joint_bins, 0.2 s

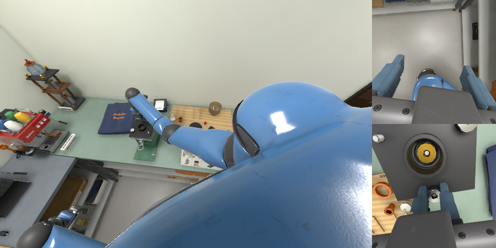R joints -8 42 62 0 -104 -128, 664 -133 1023, 1 0 -100, 70 72 0, 21. L joints 30 -11 129 0 -98 0, 376 387 992, 29 18 -94, 50 -86 -1, 94. Torso joints 786. Base. Head -38 55. Camera 87 -44 1701, 45 -35 -82, -62 -79 0

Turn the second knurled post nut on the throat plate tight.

128 128 128 128 128 208 34 128 128 128 128 128 128 255 128 128 128 128 128 128
